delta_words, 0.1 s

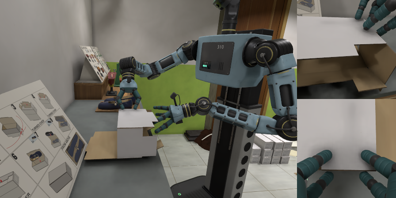R -80 260 787, 8 86 -50, -99 0 -16, 40, tips 19 -28 131, 19 28 131, -19 28 131, -19 -28 131. L 31 289 729, -95 32 5, 5 0 100, 112, tips 18 94 113, 19 -91 116, -19 -94 113, -19 95 113. Base. Camera 381, 1 26 96, 100 -4 0

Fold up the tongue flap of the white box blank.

R down 8 tipaway 1 close 1t498500501i500500501m500500501r500500500 L left 5 up 25 near 1 cw 1t501499501i500496497m500499499r500500500 B500500500
